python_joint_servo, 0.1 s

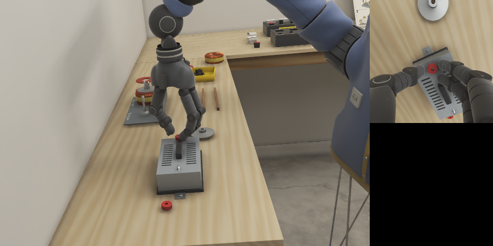R joints 137 18 -117 109 -65 39 37, 661 6 82, -1 0 -100, -79 61 0, 24, tips 0 -24 176, 15 22 178, -15 23 178. Torso joints 446. Camera 746 914 494, -10 -91 -40, -98 15 -9
arm.servo_j([2.397, 0.308, -2.042, 1.907, -1.135, 0.677, 0.643])
arm.gripper.move(0.024)
arm.move_thumb(0.000, -0.024, 0.176)
arm.move_index(0.015, 0.022, 0.178)
arm.move_middle(-0.015, 0.023, 0.178)
torso.move(0.446)

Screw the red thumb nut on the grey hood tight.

arm.servo_j([2.430, 0.291, -2.088, 1.909, -1.081, 0.695, 0.213])
arm.move_thumb(0.000, -0.023, 0.176)
